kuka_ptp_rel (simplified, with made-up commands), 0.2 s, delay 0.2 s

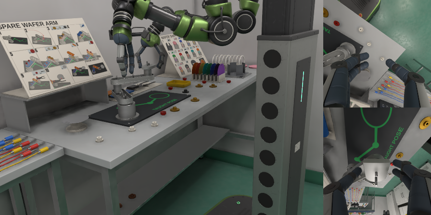R joints -41 10 94 11 -61 -165, 435 178 178, -18 30 -94, -85 -53 -1, 70, tips 0 -44 145, 12 43 147, -12 42 147. L joints 52 -13 130 -40 -102 -118, 204 495 228, -1 1 -100, -61 79 1, 38, tips 0 28 145, 12 -27 147, -12 -27 147. Torso joints 816. Base. Camera -581 1104 403, 69 -66 -30, -71 -70 -6

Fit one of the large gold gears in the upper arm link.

R: PTP_REL {A1 0.14, A2 -2.11, A3 6.26, A4 -4.71, A5 -3.93, A6 4.82}
R: GRIP(72.5)
L: PTP_REL {A1 -10.61, A2 -0.74, A3 -0.31, A4 -0.97, A5 -1.53, A6 3.19}
L: GRIP(38.1)
